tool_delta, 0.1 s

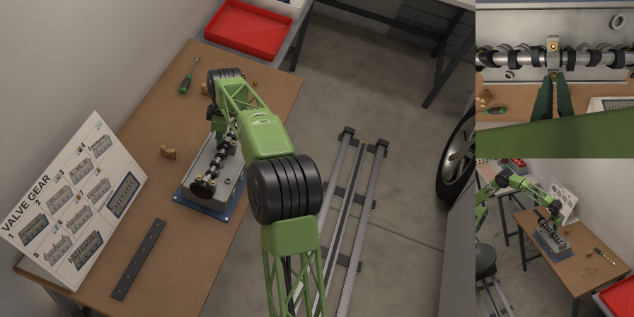R 52 1063 845, 0 100 0, -13 0 -99, 9. Base. Camera 1205, 9 81 58, 99 -11 0

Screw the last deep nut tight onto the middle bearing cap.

R501499500500500520491 B500500500
